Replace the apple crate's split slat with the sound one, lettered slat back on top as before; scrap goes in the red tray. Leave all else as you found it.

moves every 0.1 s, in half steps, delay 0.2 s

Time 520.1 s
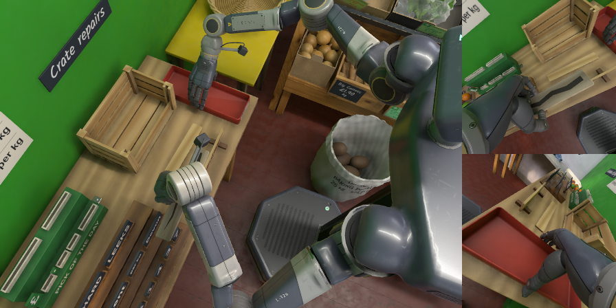C567 R495751414498600500465499406096t516480620i521612621m504609624r487609620l473600605e573671433 L485708312534594501589468466022t517479607i517430608m507455563r490457556l478458551e515689238

Rt499499499
Ri500501498m500501499
Rt500501500i500501498r500501499
Ri500501498
Ri501503498
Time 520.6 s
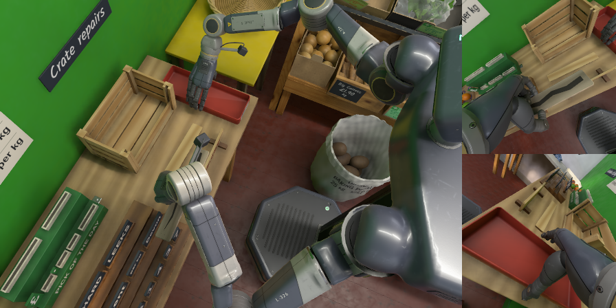C567 R495751414498600500465499406096t515477618i521613621m504617620r487616616l472613596e573671433 L485708312534594501589468466022t517479607i517430608m507455563r490457556l478458551e515689238

Ri501503497
Ri501504497
R502494499i500507496m500501499r501501499l499502498
R502476499t500496498i500505496m500504497r501504497l499504496
R504454499i500505495
R508440501t499497498i500505496r500503498l500504497
R514434501t497499498i500504495
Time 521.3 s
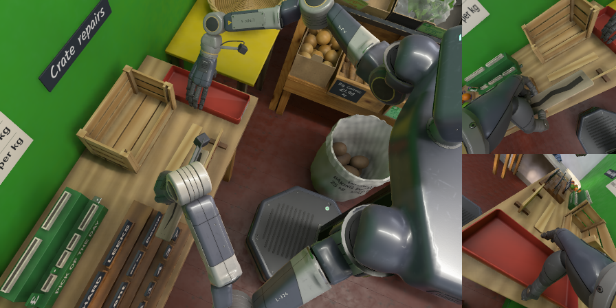C567 R495746414498600500465499406096t515475616i521616620m504619617r488620613l472613596e574668434 L485708312534594501589468466022t517479607i517430608m507455563r490457556l478458551e515689238

R529426507t500500499i500503497l499503497
R544418512499500498500 Lt501490495
R551414514
R550414512
R543428510
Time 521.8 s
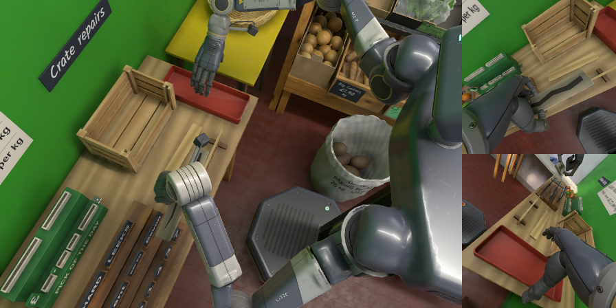C567 R504725416498600500465499406096t515474615i521620615m504620617r488621613l471617592e584654439 L485708312534594501589468466022t517478607i517429608m507455563r490457556l478458551e515689238

R533444508
R520470504
Re504504502
hold
hold
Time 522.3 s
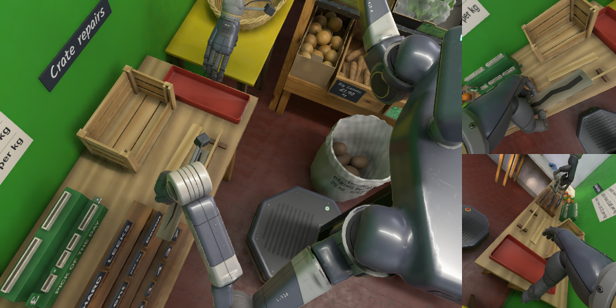C567 R511713418499600500465499406096t515474615i521620615m504620617r488621613l471617592e592647441 L485708312534594501589468466022t517478607i517429608m507455563r490457556l478458551e515689238

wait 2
Ri500499501
R502498499t500502502i501496503m501498501r500491503l500499502
Rt500507505i502491506m501493504r499457503l501484510
Rt501511507i502486508m502489507r501426479l505443510
Rt502511506i502490506m502488507r502432454l507425483
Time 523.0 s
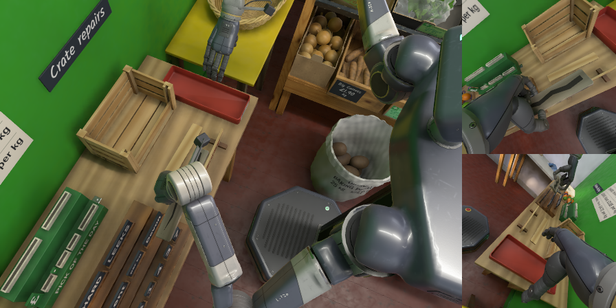C567 R511713418499600500465499406096t515476617i522616618m505618618r487608617l472614595e592648441 L485708312534594501589468466022t517478607i517429608m507455563r490457556l478458551e515689238

Rr503462455l506442457
Rt499504501r501491472l503475460
Rt499502501l500498481
Rr500500495l501500497
Rl501500498
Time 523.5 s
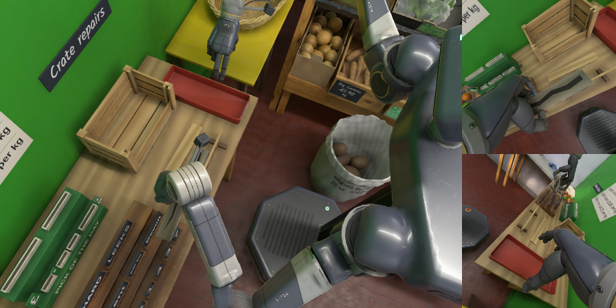C567 R511713418499600500465499406096t515488623i524606624m507606625r490540569l478539563e592648441 L485708312534594501589468466022t517478607i517429608m507455563r490457556l478458551e515689238

Rl501500497
R500500494500502503500l500500498
R495502488498502507500l500500498
R489504481495502510500
R482504473493504514500
R477502467493506516500e503512503
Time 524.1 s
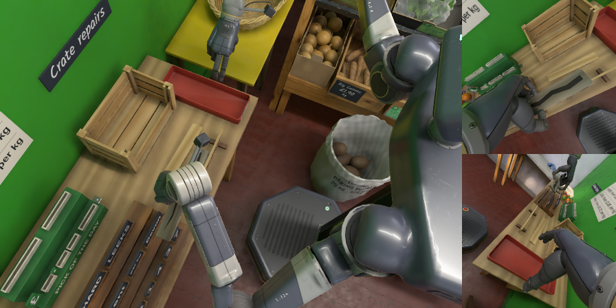C567 R510714416496600499464497407096t515488623i524606624m507606625r490540566l479539560e593649441 L485708312534594501589468466022t517478607i517429608m507455563r490457556l478458551e515689238

R475502461491508521500e505510503
R471500457488510523500e505512503
R470494452485512526500e511522507
R467490449485514529500e511524507
R467484449484518530500e514526507
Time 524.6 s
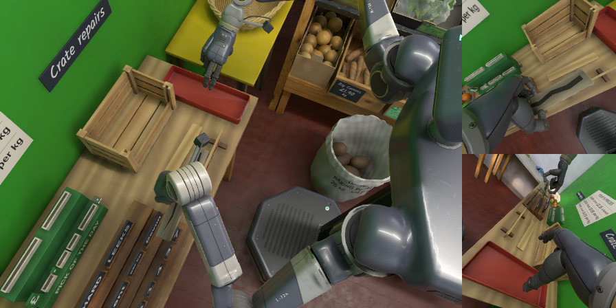C567 R501714406478597491459482410096t515488623i524606624m507606625r490540566l479539560e595652443 L485708312534594501589468466022t517478607i517429608m507455563r490457556l478458551e515689238

R470478449482522528500e516528507
R472470452481526530500e519530507
R476466457479528528500e518532506
R483462465478530527500e521534506
R488460471478534524500
